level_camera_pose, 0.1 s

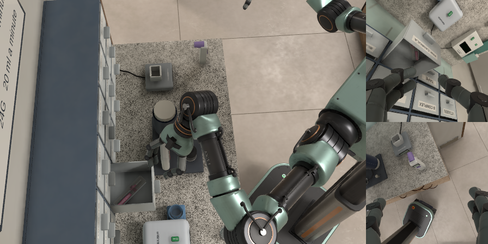R 250 1335 1168, -38 90 -20, 23 30 92, 126, tips 0 -75 146, 12 74 147, -12 74 147. L -67 1104 379, -42 82 -38, 72 6 -69, 34, tips 0 26 145, 12 -25 147, -12 -25 146. Camera 2542, -1 91 42, 100 1 0
R562834542462590480523530592126t500500500i500500500m500500500 L483776345458582462572506431034t500500500i500500500m500500500

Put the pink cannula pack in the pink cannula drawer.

R562834542461590480523530592126 L484776345458582462573505431034
